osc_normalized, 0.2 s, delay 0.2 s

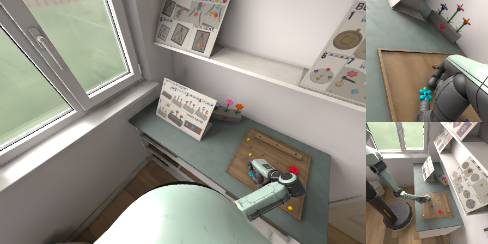R 378 -403 824, 0 0 -100, 100 6 0, 21, tips 22 29 129, 23 84 130, 8 53 90, -13 49 79. Base. Camera 107 0 1618, 64 0 -77, 0 -100 0

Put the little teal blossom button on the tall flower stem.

[0.000, 0.000, 0.000, 0.000, 0.000, 0.000, 0.78, 0.000, 0.006, 0.000, 0.004, -0.015, -0.001, 0.000, 0.000, 0.000, 0.000, 0.000, 0.000, 0.000, 0.000, 0.000]
